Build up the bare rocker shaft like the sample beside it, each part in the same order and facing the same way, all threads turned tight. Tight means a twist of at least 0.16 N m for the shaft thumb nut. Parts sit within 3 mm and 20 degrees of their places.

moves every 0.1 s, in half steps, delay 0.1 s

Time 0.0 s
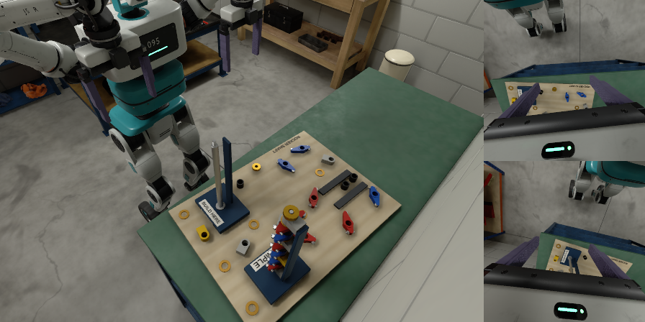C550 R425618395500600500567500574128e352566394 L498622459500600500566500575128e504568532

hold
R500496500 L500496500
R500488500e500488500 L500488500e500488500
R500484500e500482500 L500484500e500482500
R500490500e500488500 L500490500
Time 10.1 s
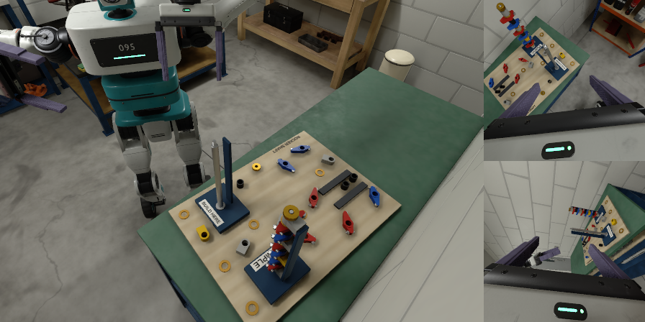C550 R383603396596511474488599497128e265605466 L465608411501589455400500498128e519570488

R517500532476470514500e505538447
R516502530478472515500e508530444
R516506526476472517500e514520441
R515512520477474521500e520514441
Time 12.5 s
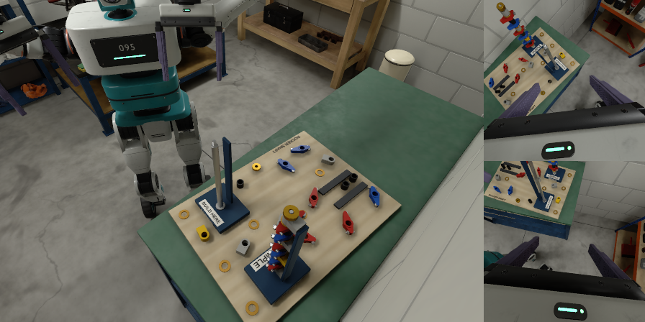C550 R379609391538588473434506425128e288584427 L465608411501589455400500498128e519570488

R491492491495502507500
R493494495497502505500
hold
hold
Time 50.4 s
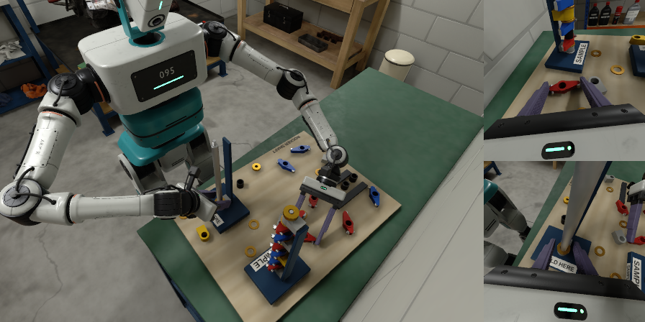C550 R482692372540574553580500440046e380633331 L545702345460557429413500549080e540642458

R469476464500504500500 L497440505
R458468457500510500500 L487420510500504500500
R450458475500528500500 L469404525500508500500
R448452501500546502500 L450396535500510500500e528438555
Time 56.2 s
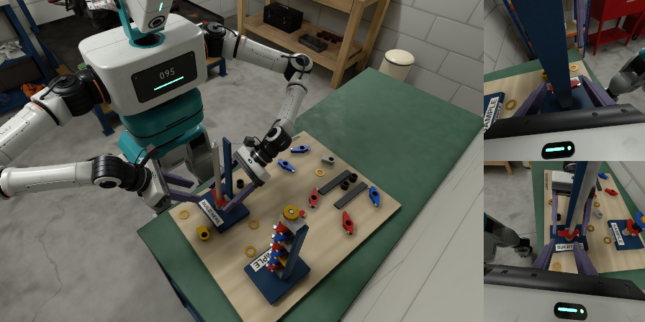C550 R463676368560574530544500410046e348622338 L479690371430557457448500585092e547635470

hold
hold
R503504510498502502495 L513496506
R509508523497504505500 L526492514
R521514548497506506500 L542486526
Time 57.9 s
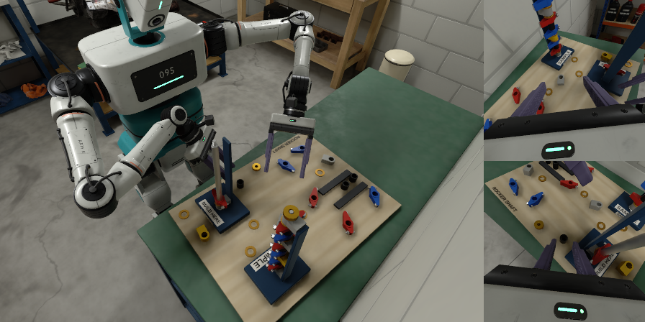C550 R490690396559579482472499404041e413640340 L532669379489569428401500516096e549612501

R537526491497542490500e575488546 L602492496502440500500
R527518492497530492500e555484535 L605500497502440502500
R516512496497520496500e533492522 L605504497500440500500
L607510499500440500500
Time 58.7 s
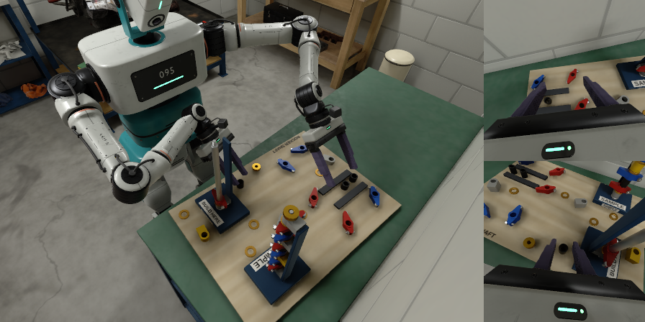C550 R497695394555574462444499417041e430641351 L578672379547571448426500433096e550612490

L606558509502444502500e496520428
L602566510503444504500e491528421
L596568511503448504500
L582560509500456502500
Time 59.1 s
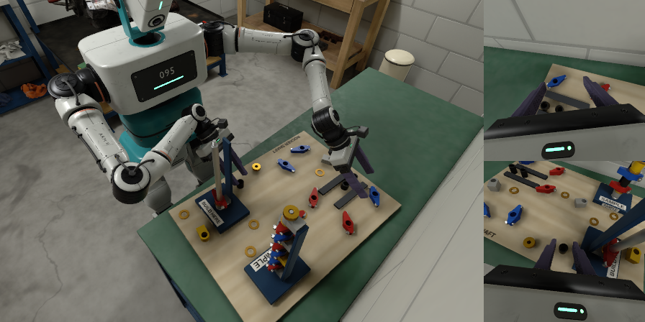C550 R497695394555574462444499417041e430642351 L601684381562573473460500408096e550616474

L564550507500464502500
L543534504500476502500
L527522502500486500500
L512512502500494500500
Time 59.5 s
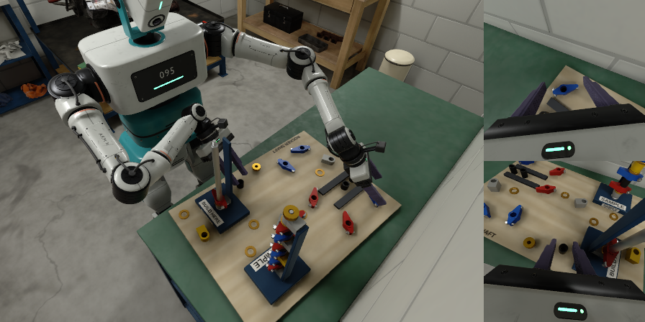C550 R497695394555574462444499417041e430641351 L614694383566574489483500401096e545623459

L502504500500498500500
hold
hold
hold
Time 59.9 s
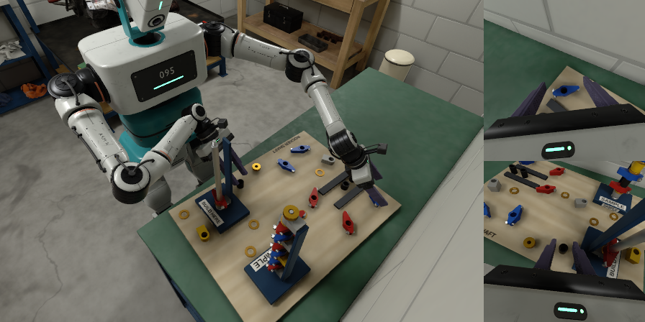C550 R497695394555574462444499417041e430641351 L615694383566574490485500401096e544624457

hold
R500514500e504490499
R498528500502500500500e508480499
R500532500e508480499
R500530500e510480503
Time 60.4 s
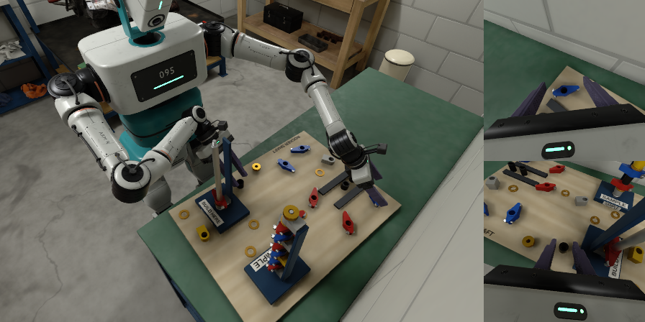C550 R497698394555574462444500417041e430639351 L615695383566574490485500401096e544624457

R500520500e508486503
R500510500500500500460
R500502500500500500460
R500500502500500500460
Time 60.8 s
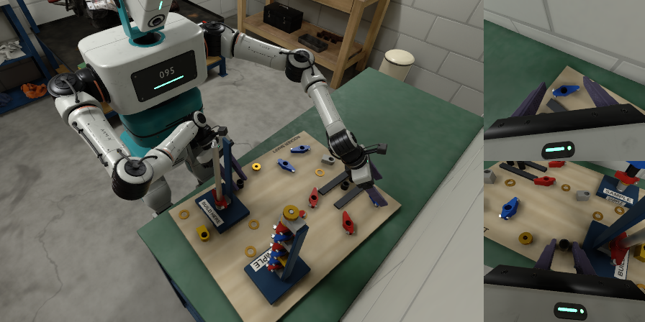C550 R497702394555574463444500417041e432637351 L615695383566574490485500401096e544624457

hold
R500500500500500500473
hold
R500498498
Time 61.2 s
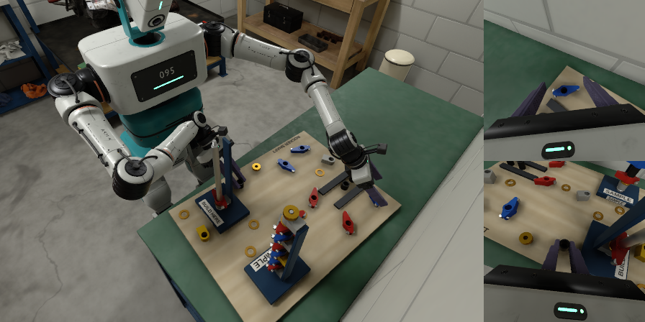C550 R497702394555574463444500417024e432637351 L615695383566574490485500401096e544624457

R500486500
R500468500
R498442500500498500500
R496418499500496500500
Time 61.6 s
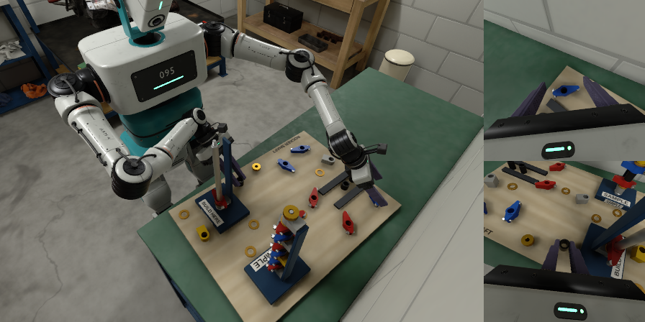C550 R497698394555574463444500417024e432635351 L615695383566574490485500401096e544624457

R492398497500490500500
R487384496500484500500e478428473
R483378496500482500500e469420468
R483378496498480500500
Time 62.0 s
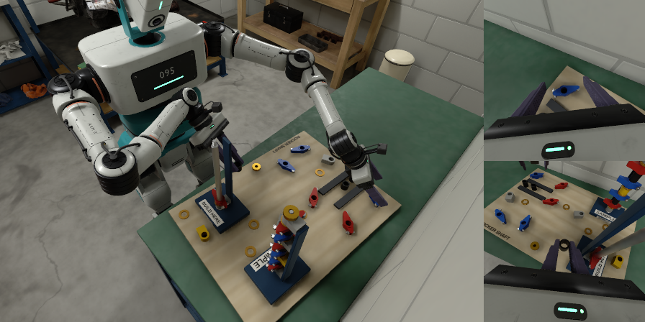C550 R495674393559574468452501412024e429624346 L615695383566574490485500401096e544624457

R483378496498480500500
R483378496500480500500
R483378494500474500500
R482380490500464500500
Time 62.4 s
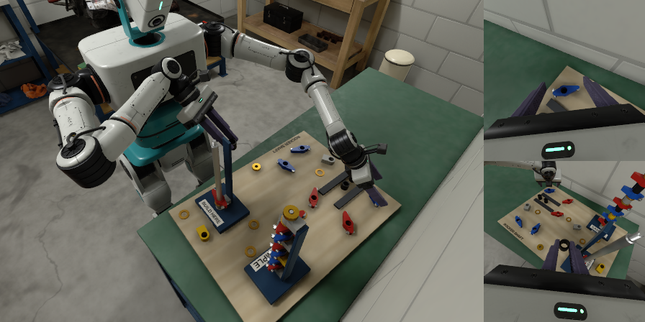C550 R491648393563574478467500406024e420609340 L615695383566574490485500401096e544624457

R482386484500454500500
R477394477500448500500
R462414457500452500500
R446440435500462500500
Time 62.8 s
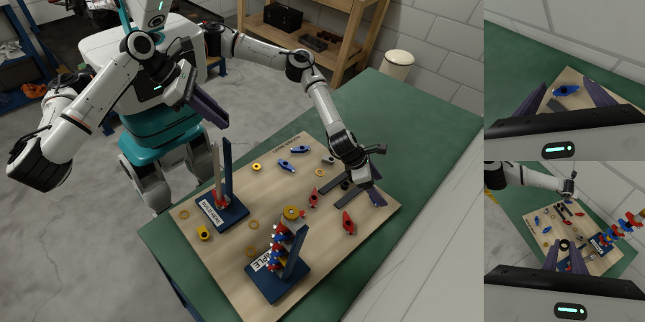C550 R486623388567575500501500400024e403603334 L615695383566574490485500401096e545624457

R438474422500478500500
R441500424
R455510442
R473510463
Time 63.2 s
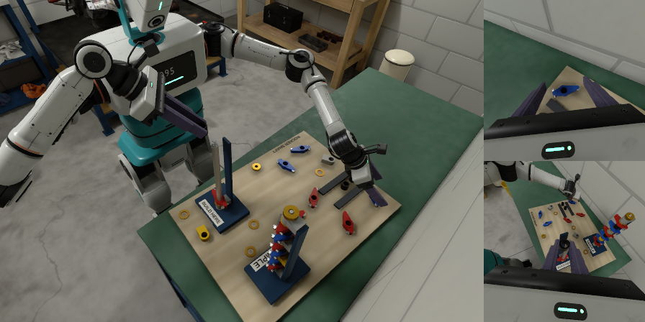C550 R473618372566574510514500401024e381611330 L615694383566574490485500401096e545624457

R490506483
hold
hold
hold
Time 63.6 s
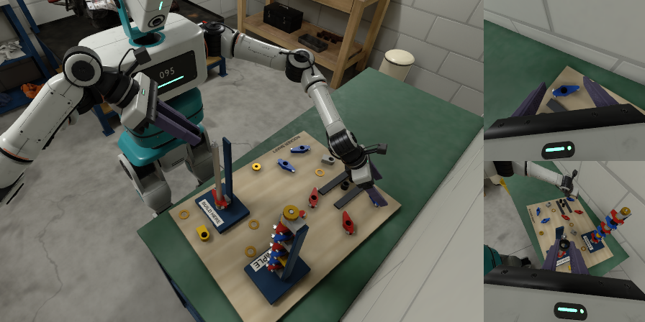C550 R471619369566575509514500401024e375613330 L615695383566574490485500401096e545624457

hold
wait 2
R519500503
R539502507
R549504507
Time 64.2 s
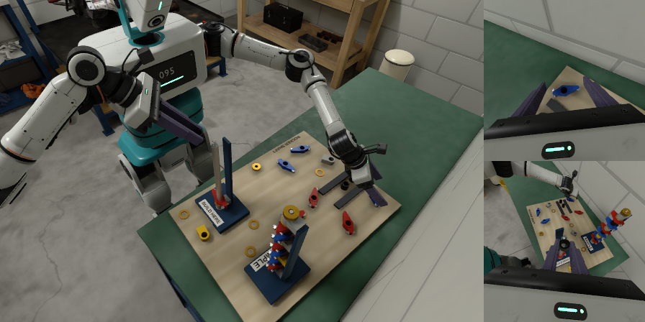C550 R473619370566575510514500401024e377613330 L615694383566574490485500401096e544624457

R546504508500502498500
R527512504
R508522501
R500524500
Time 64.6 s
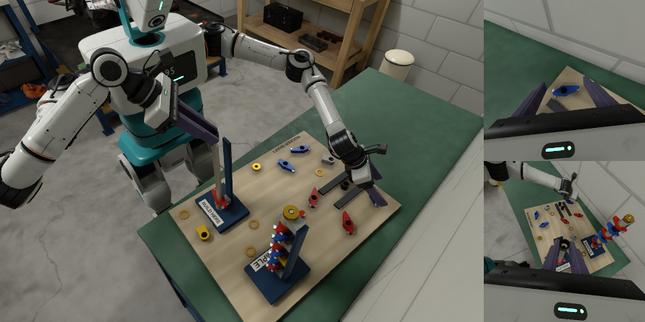C550 R481622371566574509513500401024e385612330 L615695383566574490485500401096e544624457

R500520500
R500518500
R500518500
R500528500
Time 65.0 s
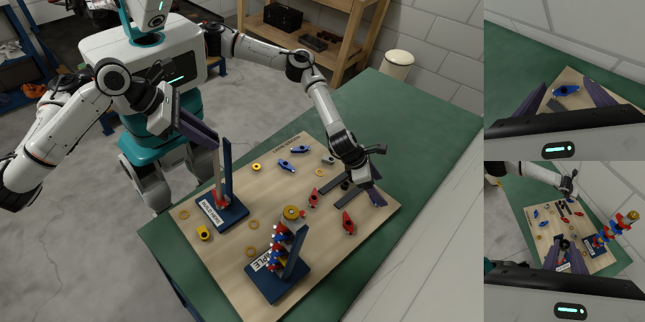C550 R481626371566574509513500401024e383615330 L615695383566574490485500401096e544624457

R500544500
R500564500
R498582500
R498590500
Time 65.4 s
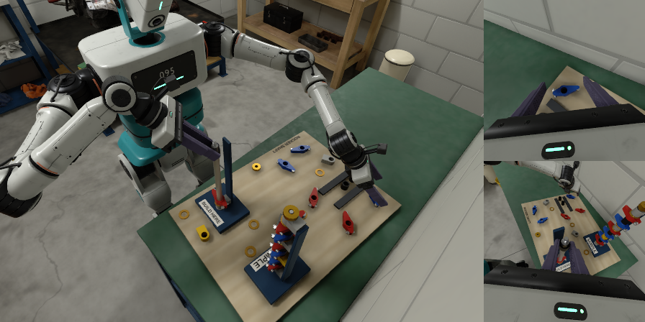C550 R481637371566574509513500401024e380621330 L615695383566574490485500401096e544624457

R500592500e469540506
R500592500
R500590500
R500590500
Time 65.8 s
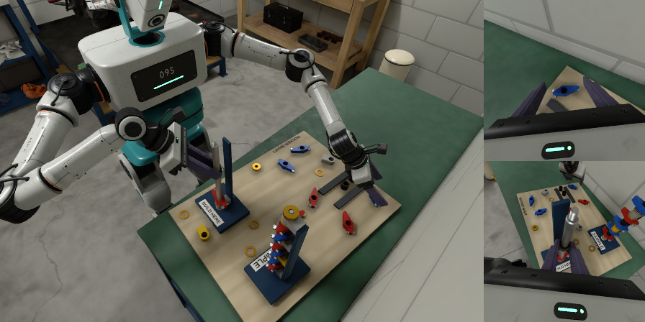C550 R481658371566574509513500401024e374630331 L615694383566574490485500401096e544624457

R500590500 L500502500
R498590500 L498514500500498500500
R498586500 L496528501
R500566500 L496534501500498500500
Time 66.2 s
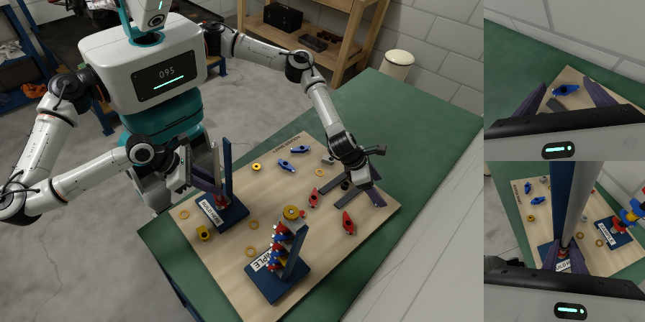C550 R481677371567574509513500401024e370640334 L614697383566574491485500401096e544625457

R500542500 L500530500
R500522500 L500520500
R500510500 L500510500
hold
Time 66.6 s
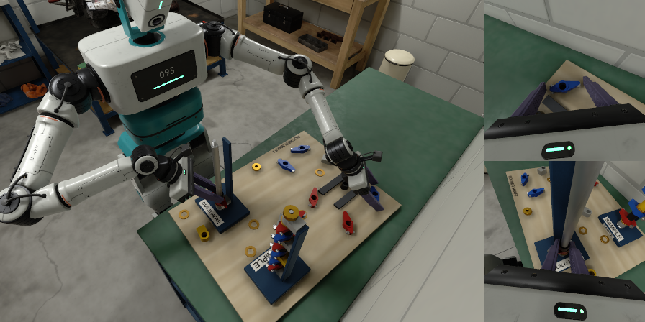C550 R481686371566574509513500401024e368645336 L614702383566574491486500401096e543628455

hold
R500500500500500500514 L500500500500500500460
L500500500500500500460
L500500500500500500460
hold
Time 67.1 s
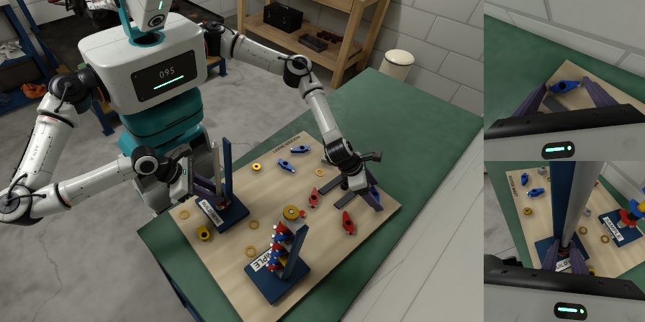C550 R481686371567574509513500401034e368645336 L614702383566574491486500401096e543628455

R500500500 L500500500500500500460
L500500500500500500490
L500500500500500500490
L500500500500500500490
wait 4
R486494498 L500486500
R471486496500498502500 L500468500
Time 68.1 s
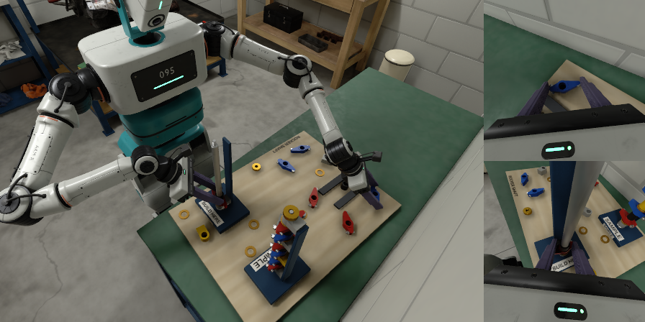C550 R481686371567574509513500401038e368645336 L614702383566574491486500401080e543628455

R454478492500490502500 L496442501500504500500
R444474488499480506508 L486426498500512500500
R453480482497464510500 L461418495500528500500
R471488480496448513500e489480495 L436416491500544500500e526446585
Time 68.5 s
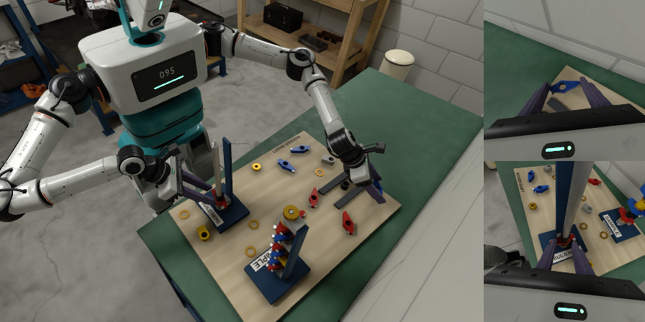C550 R471681369563576515524500403040e357636337 L612689382566574486479500402080e547620464

R483494478496440513500e524482486 L424416491500554500500e521448592
R487498482495438511500 L416416492500560502500
R493504481497438505500 L412418490500560502500
R499510482500438500500 L410416489500560502500
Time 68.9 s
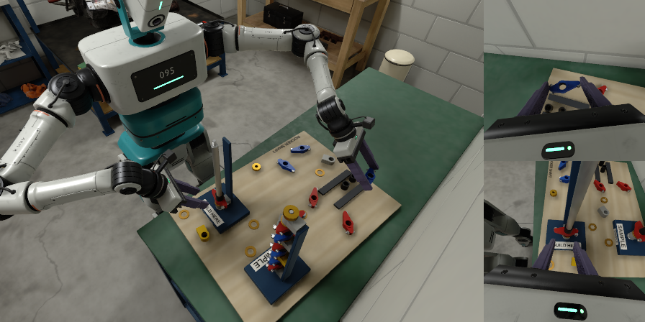C550 R467680364547581534558500419046e361634334 L597673381557574464447500415080e550612479

R503516479504438497500 L406418489500562500500
R505520479505438495500 L403420487500562500500
R505522479505440495500 L399422488500560502500
R505524477506440497500 L395422487500560502500
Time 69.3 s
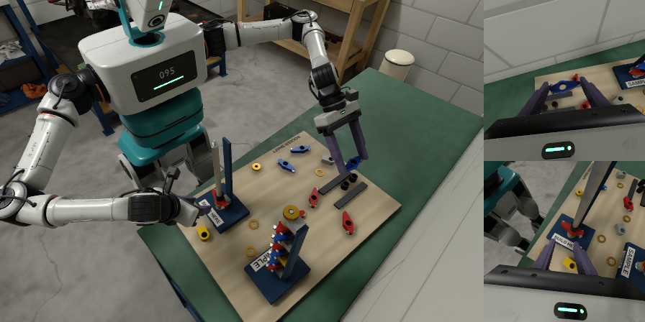C550 R468683360527579554589501454046e375638333 L577656379536574443415501447080e550607492

R503524475506438497500 L391426489500562500500e495478511
R501524476504438497500 L387432490500562500500
R499526476502440500500 L385436490500560500500
R499526476502440502500e609474525 L382444492500560502500
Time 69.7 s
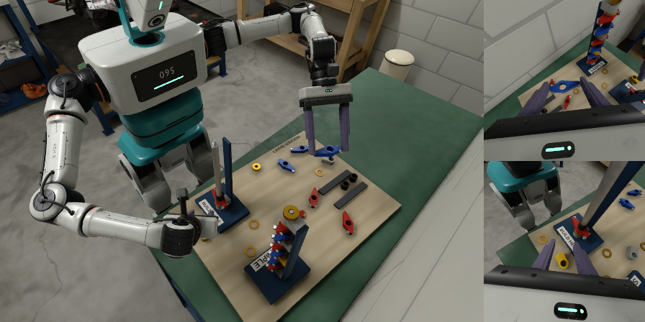C550 R468688355501576565600500499046e396639334 L554640377507574434401501490080e549603495

R498526474500442502500e607458529 L378450495500562502500
R498522474500448500500e598470539 L376456497500562502500
R497516478500462500500e572488538 L374464498500562502500
R496512486498474500500e544492526 L375468499500560500500
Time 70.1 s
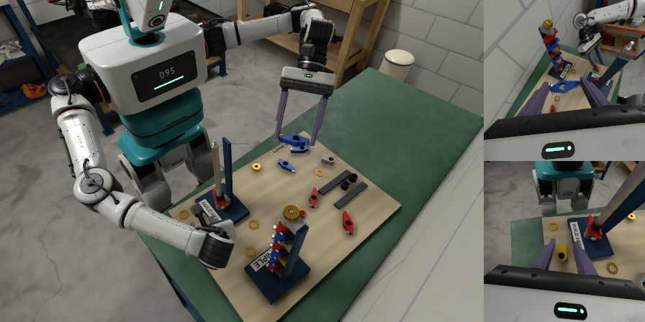C550 R468693351473574562591500541046e419633341 L528629376477575437406500534080e549601489

L375472503500558500500
L381472505500556502500
L398476504500550502500
R502502498 L420482503500540500500
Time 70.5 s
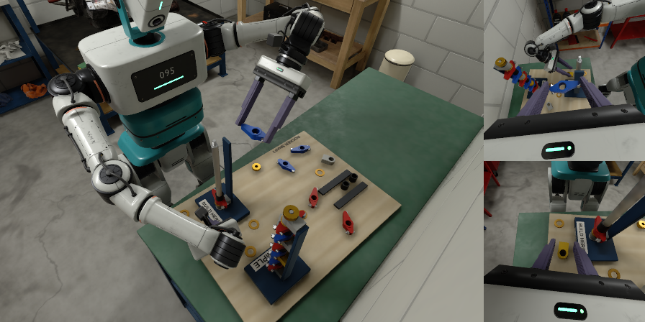C550 R467694349466574558586500551046e425632345 L501622376452575454430500571080e548599476

L446488504498526500500
R500500500 L466492503498516502500
L484496502500508502500
hold
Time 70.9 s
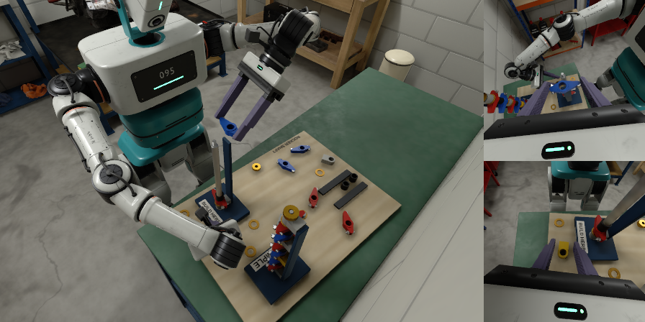C550 R468695349466574558586500551046e425632345 L488619377443574465448500585080e546598467

hold
hold
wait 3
L484502488
L466502476
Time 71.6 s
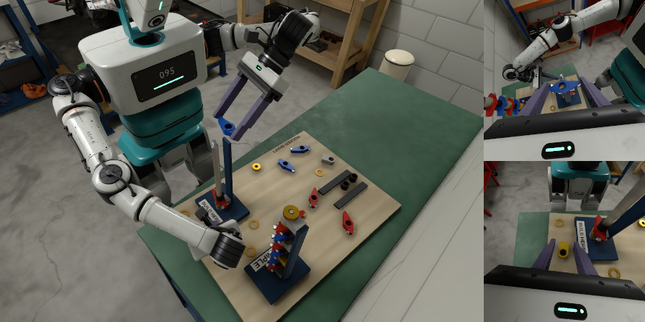C550 R468695349466574558586500551046e425632345 L487619377443574466449500586080e545598467

L458502472e488488471
L462504475e488488475
L478514485
L493522495498500500500
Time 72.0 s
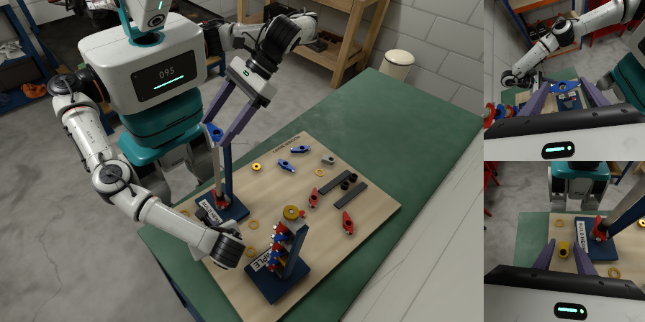C550 R467694349466574558586500551046e425632345 L479620372443575466449500586080e543596460

L500524500
L502520500
L500516500
L500518500
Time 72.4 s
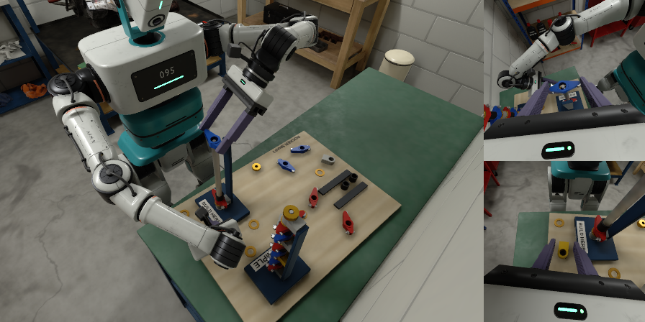C550 R468695349466574558586500551046e425632345 L479625371443574465449500586080e544598460

L500530502
L502550500
L502570500
L502590498
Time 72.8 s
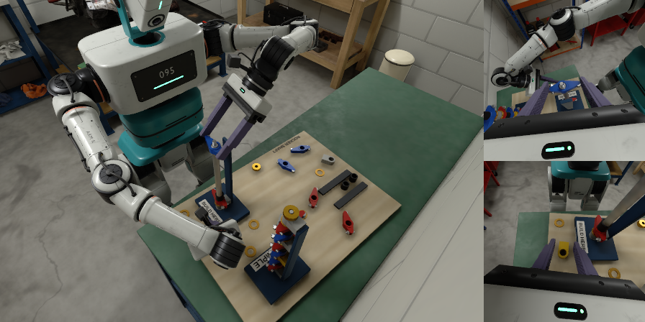C550 R468695349466574558586500551046e425632345 L479631371443574465449500586080e545602461

L502598498e509542509
L502598498e507538509
L502598498
L502598498
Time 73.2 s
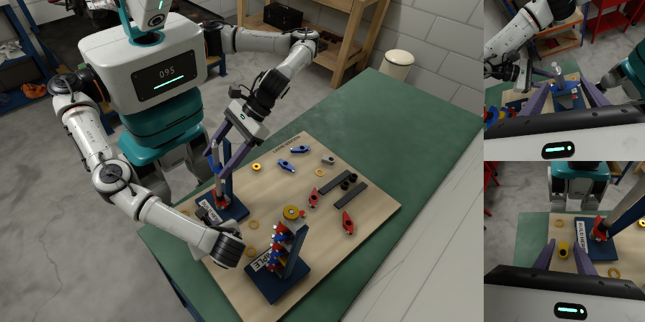C550 R468695349466574558586500551046e425632345 L479652371442574465449500586080e547611463

L502598498
L502592498
L502570498
L502546498
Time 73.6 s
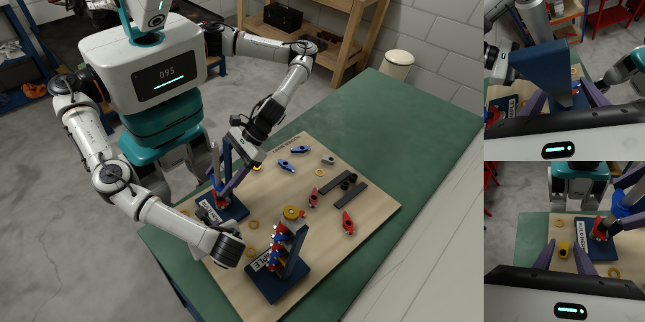C550 R468694349466574558586500551046e425632345 L479673371442574465449500586080e547621463

L502524498
L502510498500500500512
hold
hold
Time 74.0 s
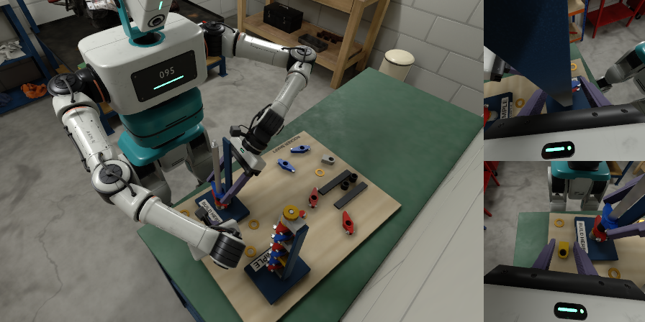C550 R467694349466574558586500551046e425632345 L479680371442574466449500586080e547624463

hold
hold
hold
L500498502
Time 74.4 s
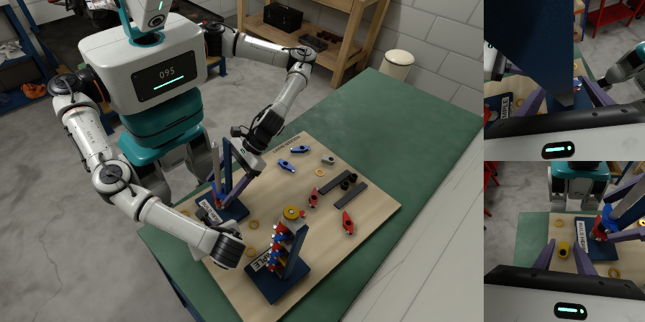C550 R468695349466574558586500551046e425632345 L479680371442574465449500586092e547625463

L509496507
L522492513
L540486525
L555484531500498500500
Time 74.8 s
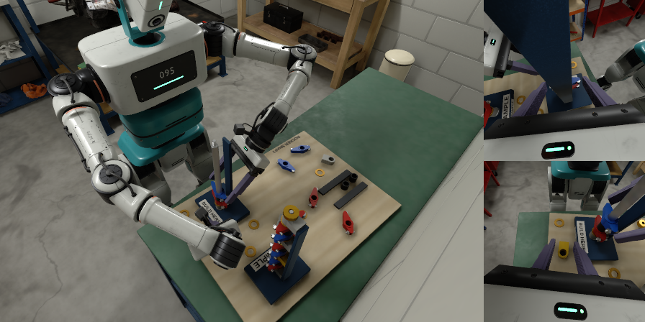C550 R468695349466574558586500551046e425632345 L482679373443574465449500586092e547624465

L567488531500496500500e511490549
L578494521500490500460e509492549
L600514496500474500460e506500542
L619534471500458500460
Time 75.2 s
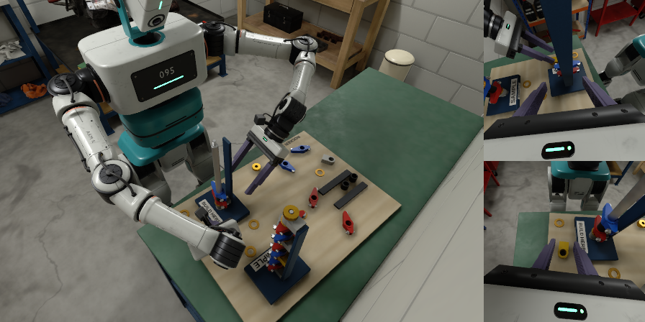C550 R468695349466574558586500551046e425632345 L498677378445574461443501582092e550623476

L630544459502452500467
L633546457502450500500
L633546457500450500500
L626544460498452498500
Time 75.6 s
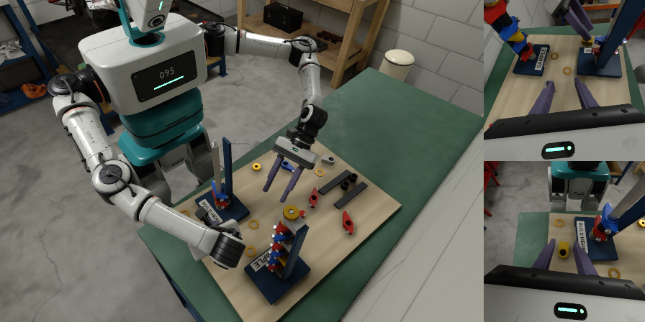C550 R468695349466574558586500551046e425632345 L526686370461574445418499557051e550625481

L601546470500460498500
L572548478500470498500
L540544486500484498500
L517536494500494500500
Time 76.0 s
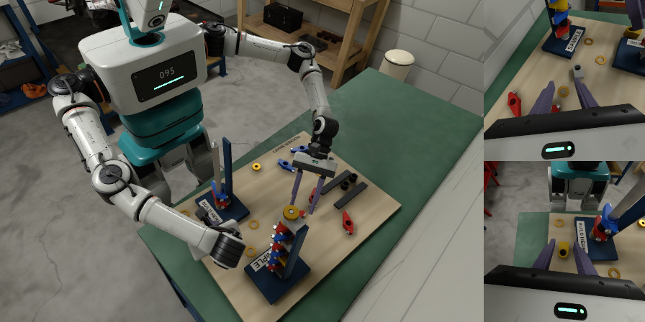C550 R468695349466574558586500551046e425632345 L546696364477574437406500534051e549629479

L504522497
hold
hold
L500500500
